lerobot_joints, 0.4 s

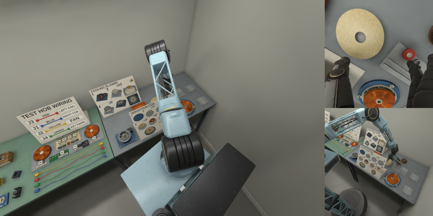R joints 29 74 -16 81 38 30 2, 637 -462 73, 4 2 -100, 36 -93 0, 152, tips 0 -92 176, 30 124 157, 0 91 178, -30 123 158. Torso joints 852. Base. Camera -6 155 1133, 43 -38 -82, -67 -75 0
{"j1.pos": 28.8, "j2.pos": 73.8, "j3.pos": -16.1, "j4.pos": 81.0, "j5.pos": 37.7, "j6.pos": 29.9, "j7.pos": 1.9, "grip.pos": 100, "thumb_x.pos": 0.0, "thumb_y.pos": -92.4, "thumb_z.pos": 176.0, "index_x.pos": 30.3, "index_y.pos": 124.2, "index_z.pos": 157.1, "middle_x.pos": 0.0, "middle_y.pos": 90.7, "middle_z.pos": 178.1, "ring_x.pos": -30.3, "ring_y.pos": 123.5, "ring_z.pos": 158.2, "t1.pos": 852.0, "forward.pos": 0.0, "left.pos": 0.0, "turn_left.pos": 0.0}

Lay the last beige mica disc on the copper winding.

{"j1.pos": 25.0, "j2.pos": 72.6, "j3.pos": -12.7, "j4.pos": 83.7, "j5.pos": 35.3, "j6.pos": 26.9, "j7.pos": -2.3, "grip.pos": 100, "thumb_x.pos": 0.0, "thumb_y.pos": -91.9, "thumb_z.pos": 176.3, "index_x.pos": 30.3, "index_y.pos": 124.4, "index_z.pos": 156.9, "middle_x.pos": 0.0, "middle_y.pos": 90.4, "middle_z.pos": 178.0, "ring_x.pos": -30.3, "ring_y.pos": 125.8, "ring_z.pos": 156.2, "t1.pos": 852.0, "forward.pos": -0.1, "left.pos": 0.0, "turn_left.pos": 0.0}
